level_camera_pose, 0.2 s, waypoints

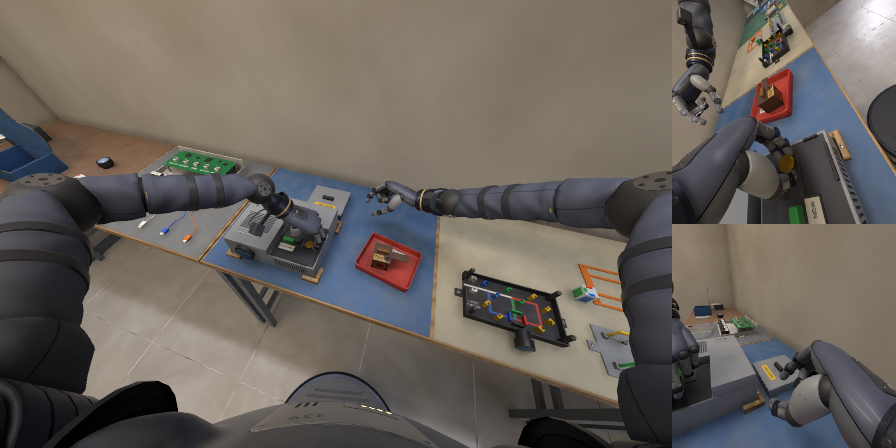R 112 494 484, -71 70 -1, -37 -36 86, 16, tips 15 25 125, 15 69 126, 7 43 74, -10 40 66, -21 39 60. L -79 549 380, 0 100 1, -100 0 9, 17, tips 16 -30 124, 24 -63 125, 6 -62 125, -10 -42 56, -22 -42 51. Base. Head 4 50. Camera 630, 0 77 64, 100 0 0
R528624371429570499463464586016t500500500i500500500m500500500r500500500l500500500 L480637345500600501400500509017t500500500i500500500m500500500r500500500l500500500 B500500500 E500500

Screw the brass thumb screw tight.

L480637345500600500413500550002t499487496i499507498m500507497r500501501
